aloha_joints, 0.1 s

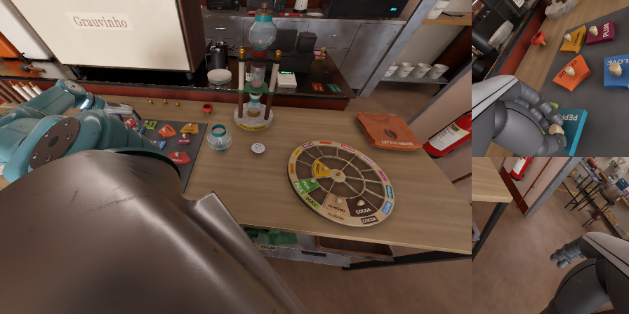R joints -6 49 49 139 56 -108 28, 328 -459 202, 0 0 -100, 94 -34 0, 96, tips 15 -12 123, 21 106 124, 4 106 125. L joints 118 128 -110 56 117 -67 -74, 89 756 57, 0 0 -100, -100 -9 0, 7, tips 15 -36 124, 23 -59 125, 6 -57 125. Torso joints 312. Base. Head 52 52. Camera 113 60 521, 39 49 -78, 78 -62 0
[2.064, 2.234, -1.916, 0.973, 2.034, -1.168, -1.299, 0.08, 0.015, -0.036, 0.124, 0.023, -0.059, 0.125, 0.006, -0.057, 0.125, -0.100, 0.857, 0.860, 2.432, 0.974, -1.890, 0.484, 1.00, 0.015, -0.012, 0.123, 0.021, 0.106, 0.124, 0.004, 0.106, 0.125, 0.312, 0.000, 0.000, 0.000, 0.902, 0.901]

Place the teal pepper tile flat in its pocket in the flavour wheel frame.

[1.939, 2.282, -1.792, 1.189, 2.019, -1.159, -1.136, 0.00, 0.016, -0.042, 0.122, 0.023, -0.056, 0.124, 0.006, -0.054, 0.124, -0.100, 0.857, 0.859, 2.431, 0.974, -1.889, 0.483, 1.00, 0.015, -0.012, 0.123, 0.021, 0.106, 0.124, 0.004, 0.106, 0.125, 0.312, 0.000, 0.000, 0.000, 0.902, 0.901]
